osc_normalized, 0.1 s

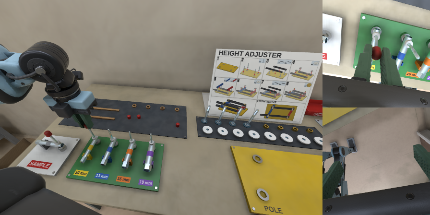R 322 -500 1098, 0 0 -100, 0 -100 0, 110. L 391 345 925, 0 0 -100, 19 -98 0, 14. Base. Head 18 43. Camera 215 26 1245, 70 23 -68, 31 -95 0

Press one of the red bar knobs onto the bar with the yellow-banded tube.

[0.000, 0.000, 0.000, 0.000, 0.000, 0.000, -1.00, 0.000, 0.000, -0.012, 0.000, 0.000, 0.000, 1.00, 0.000, 0.000, 0.000, 0.000, 0.000]
